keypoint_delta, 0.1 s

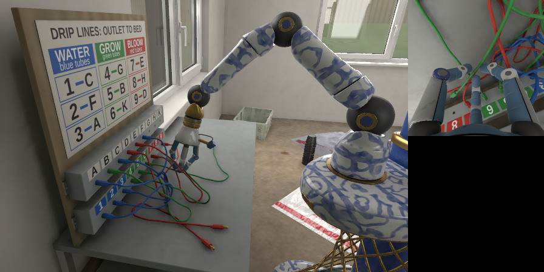R -79 462 783, -25 95 -18, -83 -31 -47, 18, tips 0 -17 147, 15 9 147, -14 8 147. Base. Camera 529, 0 40 92, 100 0 0

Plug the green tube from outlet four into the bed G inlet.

R500500500493497496508503504t500505500i497498500m505497500 B500500500
